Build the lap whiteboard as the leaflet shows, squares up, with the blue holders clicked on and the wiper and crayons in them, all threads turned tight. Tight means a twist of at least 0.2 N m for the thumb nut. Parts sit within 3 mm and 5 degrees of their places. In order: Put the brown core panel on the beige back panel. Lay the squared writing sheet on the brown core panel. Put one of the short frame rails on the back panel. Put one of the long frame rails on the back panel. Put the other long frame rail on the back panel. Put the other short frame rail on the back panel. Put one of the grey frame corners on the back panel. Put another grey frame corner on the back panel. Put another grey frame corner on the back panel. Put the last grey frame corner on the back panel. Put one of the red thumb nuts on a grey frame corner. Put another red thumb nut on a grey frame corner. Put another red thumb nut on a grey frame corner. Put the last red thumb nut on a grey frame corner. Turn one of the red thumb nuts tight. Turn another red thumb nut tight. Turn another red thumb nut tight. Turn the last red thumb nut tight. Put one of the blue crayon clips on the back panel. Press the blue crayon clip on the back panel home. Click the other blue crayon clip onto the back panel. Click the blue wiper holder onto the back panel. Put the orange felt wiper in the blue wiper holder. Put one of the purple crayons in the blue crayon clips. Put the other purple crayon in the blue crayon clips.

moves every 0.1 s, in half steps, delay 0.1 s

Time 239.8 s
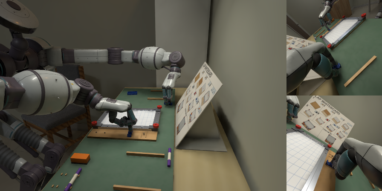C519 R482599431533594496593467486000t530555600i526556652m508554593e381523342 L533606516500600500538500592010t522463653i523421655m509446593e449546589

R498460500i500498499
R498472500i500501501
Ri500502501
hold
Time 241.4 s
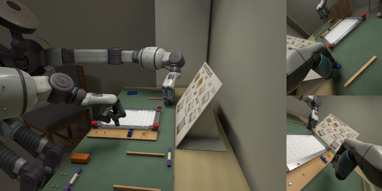C519 R471587421532594510591467526000t530554600i526559653m508554593e349524328 L532606516500600500538500592010t522463653i523421655m509446593e449546589

hold
Rt500502506i499510503
Rt498494531i497531505
Rt495466551i496554503
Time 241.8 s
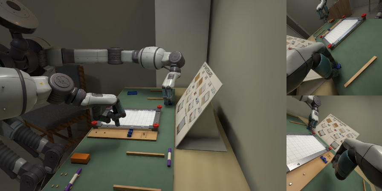C519 R471587421532594510591467525000t529555609i525569656m508554593e349524328 L532605516500600500538500592010t522463653i523421655m509446593e449546589

Rt493437545i497552499
Rt494442523i498544494
Rt497463503
Rt499484497
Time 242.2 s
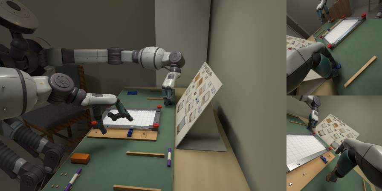C519 R471587421532594510591467525075t522493653i521623655m508554593e349524328 L532605516500600500538500592010t522463653i523421655m509446593e449546589

Ri500507498
hold
R498500498t500505501i500498501 Lt500497500i500501500
R493502491498492502500t500509501i500492501 Lt500494500i500504500
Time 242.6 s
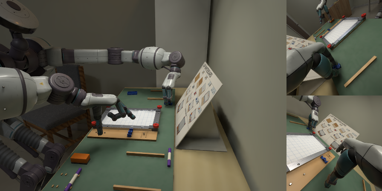C519 R471587421532594510591467525083t522487652i521628653m508554593e349524328 L532605516500600500538500592009t522463653i523421655m509446593e449546589

R484504484497482507500t500512501i500489501 Lt500494500
R476506475497472508500t500511500i500490500e462506491 Lt500494500i501505500
R471506470497466510500t499511500i500491500e460510491 Lt500498500i501505500
R471506466495464511500t499511500i500491500 Lt500497499i500503499m500500499
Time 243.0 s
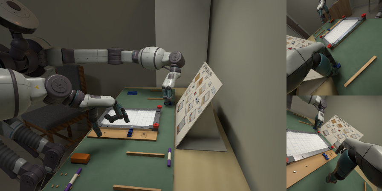C519 R466588416525596512587472542062t522502653i521614654m508554593e343525327 L532605516500600500538500592002t522458654i524424655m509446593e449546589

R471504468495462509500t500511500i500490500 Lt501493498i501506498m500500496
R469506468495462509500t500511500i500489500e477518495 Lt501490497i501508497
R469506468495462511500t500511500i500489500e481528493 Lm500501496
R465508465492458511500t500510500i500489500e487528494 Lt501490497i501509498m500500496
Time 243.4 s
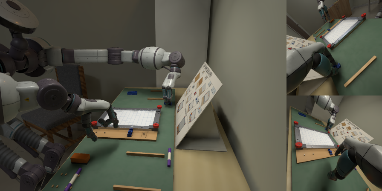C519 R459589410516598513574479564042t521515653i521601655m508554593e337528326 L532606516500600500538500592001t522457653i524425655m509446589e449546589

R455510456490448512500t500509500i500489500e493524497 Lm500500496e500502500
R449510451488438512500t500509500i501489500 L500496500m500500496
R444510447486434512500t500509500i500495500 L500480500m500500496
R446514449483438510500t500502500i500495500 L499462496500498500500
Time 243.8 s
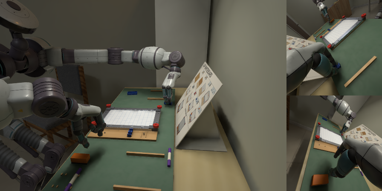C519 R449591400506599508544490589025t521526653i522589655m508554593e336532325 L532604516500600500538500592001t522456653i524425655m509446585e449546589

R455518456485448508500t500503500i500497500 L496440484500492500500m500500496
R465522467489460508500t500500499i500498500 L487434463500478500500e495464521
R479520481493476505500t500499500 L472450427500456500500i502510497m500500497
R491516491t500502500i500499500 L457474399500438500500
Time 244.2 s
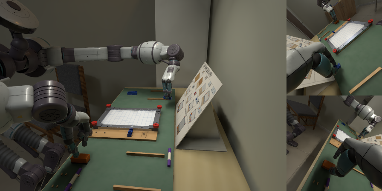C519 R442595392502600502517498599022t521528653i522587655m508554593e337532325 L530592508500600501523499597001t521456653i524425655m509446581e447540593

R498510498t500503500i500497500m500500499 L449494384498430500500m500499498e485480538
R500506500498498502500t501507499i501493499m500500496 L451496386496430501500e491456523
Rt500501500i500499500m501500500 L455500393496436501500e495442507
Ri500502500m500500501 L458500401498440498500
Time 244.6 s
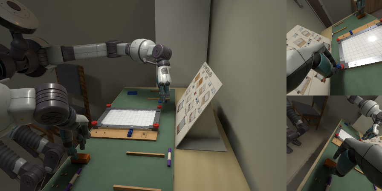C519 R441597392501600500515499599016t522532653i523583654m508554591e338532325 L520591486499600502475498597001t521457653i524425655m509445579e446532597

L461500407498444498500
L461502409498446498500
L463502412498446498500
L463502408498446498500e520492443
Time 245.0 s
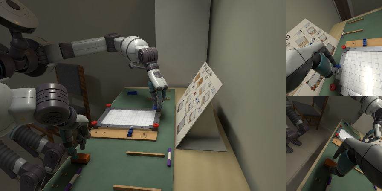C519 R441597392501600500516500599019t522530653i523586655m508554593e338532326 L512591467499600501440499580001t521457653i524425655m509445579e448521590

L462500404500444498500e527534432
L460504401500440498500e530536411
L456500391502432498500
L455504385502430498500
